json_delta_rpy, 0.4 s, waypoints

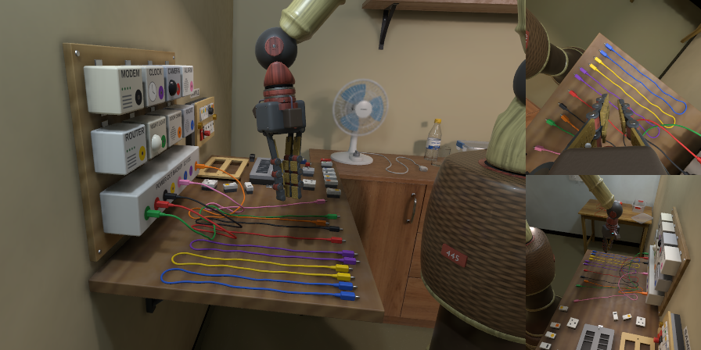R 546 -149 156, -6 18 -98, 98 21 -2, 18. Base. Camera 859 451 405, -38 -87 -31, -92 38 4

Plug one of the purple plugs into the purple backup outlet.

{"arm": {"position": {"x": -76.4, "y": 23.9, "z": -41.1}, "rotation": {"roll": -0.1, "pitch": 0.4, "yaw": 34.9}}, "base": {"forward": 0.1, "left": -0.1, "turn_left": 0.0}}
